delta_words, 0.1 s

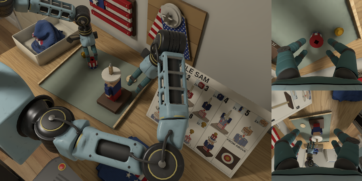R 26 636 539, -28 93 25, -67 0 -75, 87, tips 19 -52 131, 19 51 131, -19 51 131, -19 -52 132. L -228 842 868, 0 100 0, -33 0 95, 54, tips 19 35 131, 19 -35 131, -19 -35 131, -19 35 131. Base. Camera 935, 0 80 61, 100 1 0

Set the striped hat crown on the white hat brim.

R right 0 open 1t500500500i500500500m500501500r500500500 L down 34 tipaway 0 open 1t500500500i500500500m500500500r500500500
